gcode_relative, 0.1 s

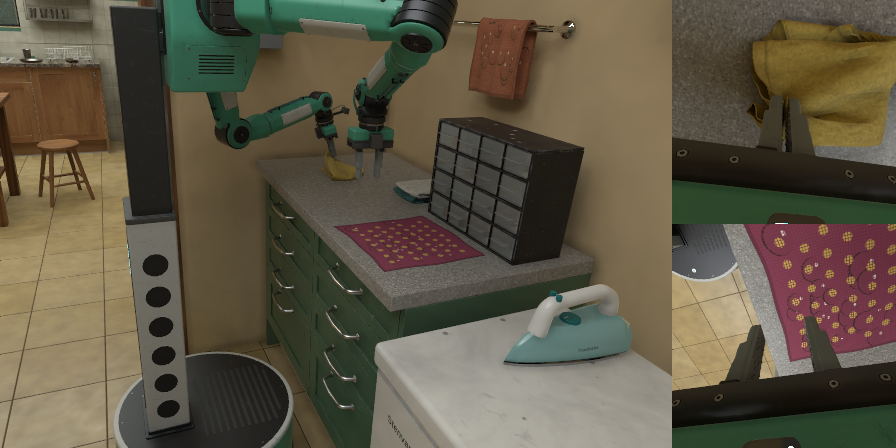R 414 -234 1100, 0 0 -100, 100 -7 0, 40. L 583 396 985, 30 0 -96, -13 -99 -4, 5. Base. Camera -186 -1394 1485, 38 85 -38, 92 -39 5

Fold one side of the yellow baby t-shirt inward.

T2 G91 G1 X-4.7 Y1.2 Z-1.8 A0.0 B-1.6 C0.0 S3.5
